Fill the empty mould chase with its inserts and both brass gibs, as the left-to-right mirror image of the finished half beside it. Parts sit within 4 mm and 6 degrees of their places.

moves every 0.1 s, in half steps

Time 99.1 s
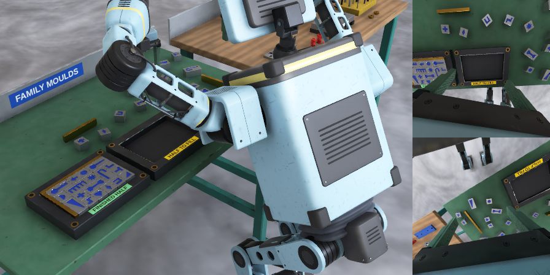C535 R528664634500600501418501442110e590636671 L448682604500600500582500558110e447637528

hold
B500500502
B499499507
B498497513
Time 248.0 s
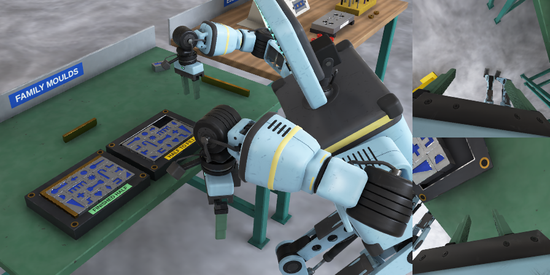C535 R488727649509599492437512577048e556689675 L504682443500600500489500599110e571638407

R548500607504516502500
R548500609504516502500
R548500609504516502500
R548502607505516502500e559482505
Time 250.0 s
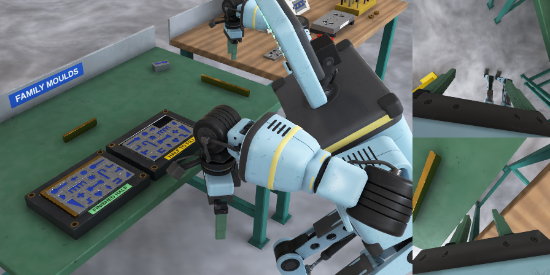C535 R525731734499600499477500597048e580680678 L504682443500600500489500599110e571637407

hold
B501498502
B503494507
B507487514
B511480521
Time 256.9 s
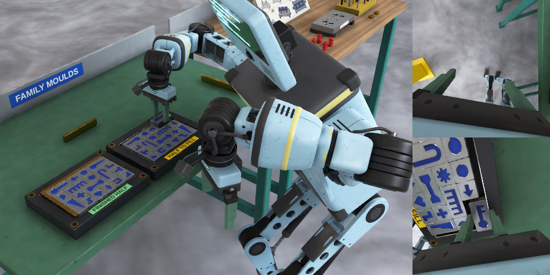C535 R461734618500600500422500562035e494690687 L505682450500600500463500593110e579637432

R498510495
R497504497
hold
R501500498500500500510
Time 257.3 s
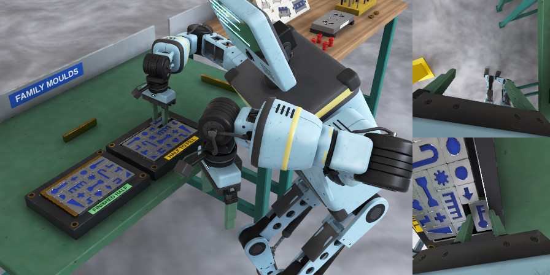C535 R460736617500600500422500562035e494690686 L505682449500600500463500593110e579637432

R501500498500500500504
hold
R503500499500500500500
R500500500498500499500
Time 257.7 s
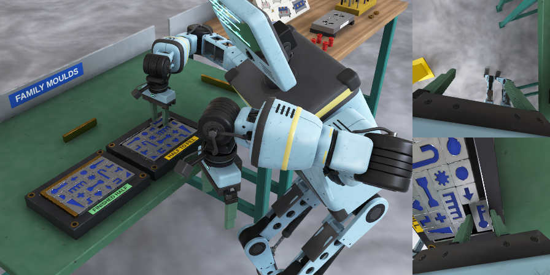C535 R460736617500600500422500562039e494690686 L505682449500600500463500593110e579637432

R499496502492500490500
R498494504485500480500
R499492502482500477500
R503494499484500482500
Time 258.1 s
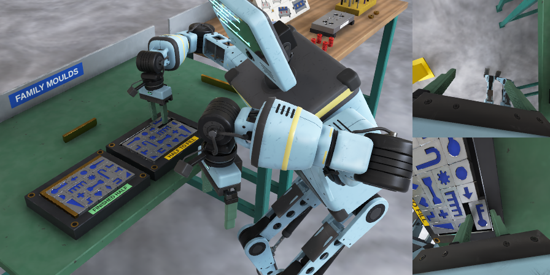C535 R460735617512599490422516561039e495690687 L505682450500600500463500593110e579637432

R510496493492500490500
R515500487
R515500485
R509500489
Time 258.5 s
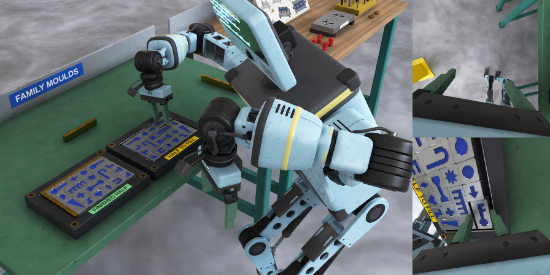C535 R462735615516598486423521561040e495690687 L505682450500600500463500593110e579637432

R502498496
R497494503
R497486503503500503500
R496480500506502507500
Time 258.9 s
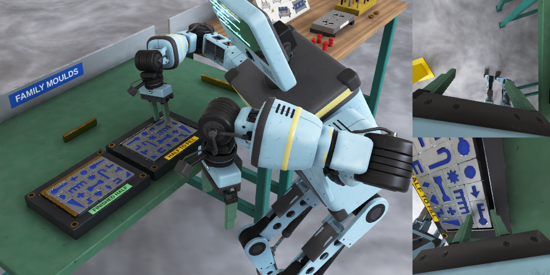C535 R462733615515598487423520561039e495690687 L505682449500600500463500593110e579637432

R481476498506500507500
R460474495503500503484
R433480494503500503500
R409486492504500506500
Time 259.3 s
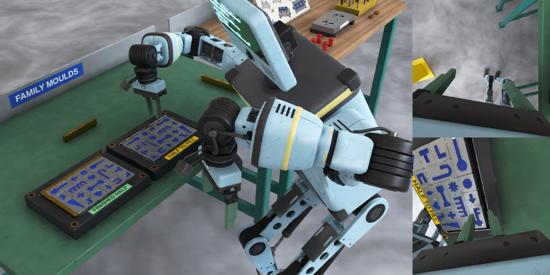C535 R454728614511599490423515562023e488692683 L505682450500600500463500593110e579637432

R396492488504500506500
R389496488505500504500e440514443
R389502489505500504500
R389502489506500507500
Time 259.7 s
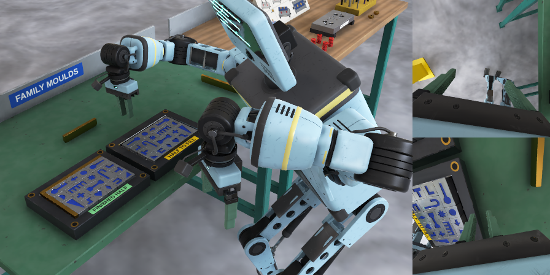C535 R430727612509599493422511562023e475695670 L505682449500600500463500593110e579637432

R389504488506500507500e449494433
R389506489506500507500e455484434
R388506491505500509500e456480428
R390508490505500509500
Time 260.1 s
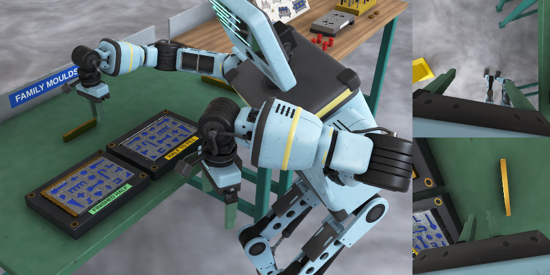C535 R406727609505600496422506562023e464693654 L505682449500600500463500593110e579637432

R401508491505500509500
R416510493
R438508496504500506500
R461504498
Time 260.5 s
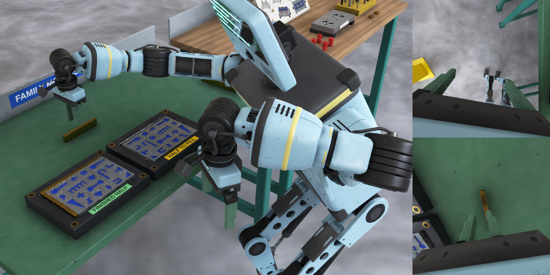C535 R388729607501600498422502562023e457689637 L505682449500600500463500593110e579637432

R480502500
R493502501501500503500
hold
hold
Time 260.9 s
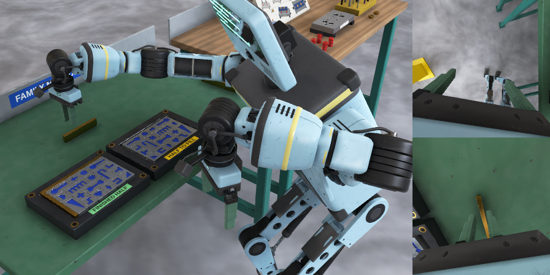C535 R385729607500600499422500562023e457689634 L505682450500600500463500593110e579637432

R511510514
R521522527
R523528532
R521530527500498500500
